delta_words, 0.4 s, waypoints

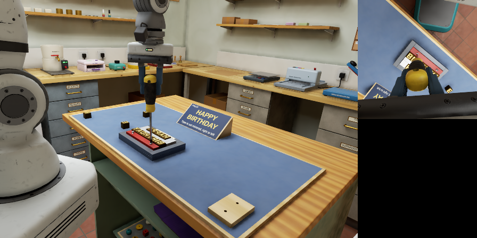R -69 156 667, 0 100 0, -100 1 7, 31. Base. Camera 360, 2 33 94, 100 -5 0

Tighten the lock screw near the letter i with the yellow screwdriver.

R left 1 up 6 tipaway 1 cw 18 close 10 B500500500
